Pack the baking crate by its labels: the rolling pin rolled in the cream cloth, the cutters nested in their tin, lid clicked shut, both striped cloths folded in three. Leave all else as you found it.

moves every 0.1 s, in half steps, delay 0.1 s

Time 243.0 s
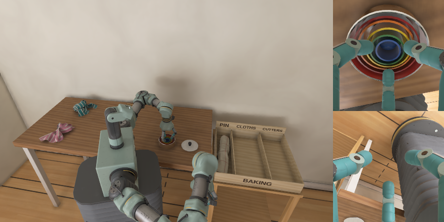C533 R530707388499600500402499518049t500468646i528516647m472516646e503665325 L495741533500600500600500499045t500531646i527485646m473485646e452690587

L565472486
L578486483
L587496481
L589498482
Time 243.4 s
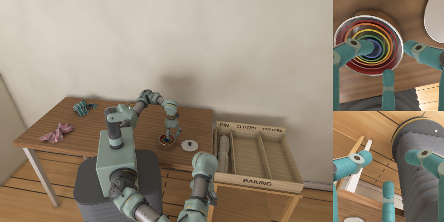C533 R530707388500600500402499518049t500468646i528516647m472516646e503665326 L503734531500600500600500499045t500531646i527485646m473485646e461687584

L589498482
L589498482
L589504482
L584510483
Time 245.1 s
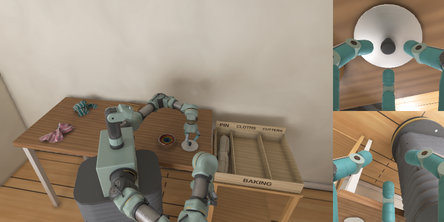C533 R530707388499600500402499518049t500468646i528516647m472516646e503665325 L534740525500600501600500499045t500531646i527485646m473485646e482689573

L498530501
L498528501
L498524501
L498516501498500500500
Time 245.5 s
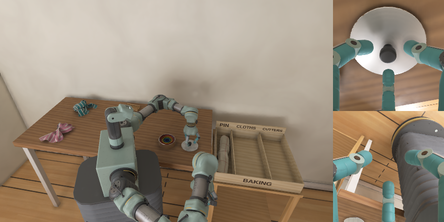C533 R530707388499600500402499518049t500468646i528516647m472516646e503665325 L534745526500600501600500499045t500531646i527485646m473485646e482692573

L498508500
hold
L498500500500500500500
hold
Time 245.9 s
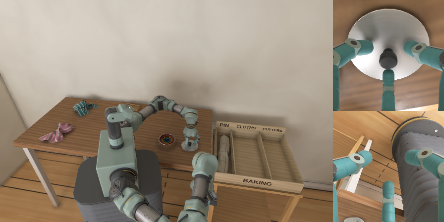C533 R530707388499600500402499518049t500468646i528516647m472516646e503665325 L534748526500600500600500499045t500531646i527485646m473485646e482694573

hold
Lt500496500i496502500m504502500
hold
Lt500496500m504502500
Lt500496500i496502500m504502500
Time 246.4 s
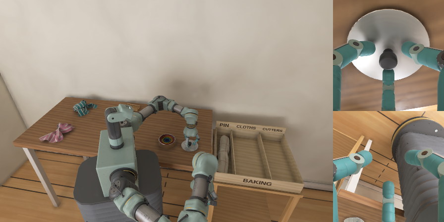C533 R530707388499600500402499518049t500468646i528516647m472516646e503665325 L534749526500600500600500499040t500528646i524486646m476486646e482694573

Li497502500m504502500
Lt500496500i497502500m504503500
Lt500496500i496502500m504503500
Li496502500m504503500
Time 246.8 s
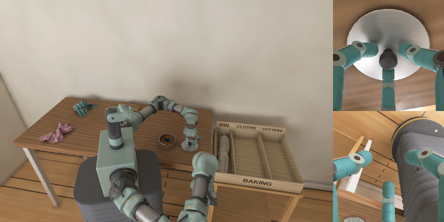C533 R530707388499600500402499518049t500468646i528516647m472516646e503665325 L534749526500600500600500499029t500523646i520488646m481489646e482694573

Lt500496500i496502500m504502500
Lt500496500i496502500m504502500
Li496502500m504502500
Lt500499499i497502498m504502498
Lt500493497i490506495m511506494
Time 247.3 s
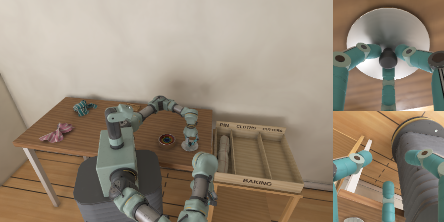C533 R530707388499600500402499518049t500468646i528516647m472516646e503665325 L534749526500600500600500499021t500518646i516490647m484491647e482694573

Lt500487494i484510490m517510489
Lt500486493i482510489m518510489
hold
Li485508492m514508492
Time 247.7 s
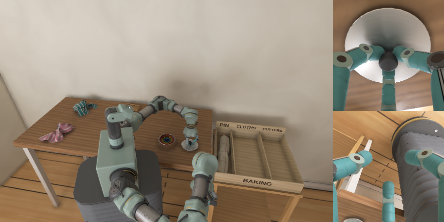C533 R530707388499600500402499518049t500468646i528516647m472516646e503665325 L534749526500600500600500499013t500515645i513493645m489494644e482694573

Lt500489495
hold
hold
L498482500
L496466499
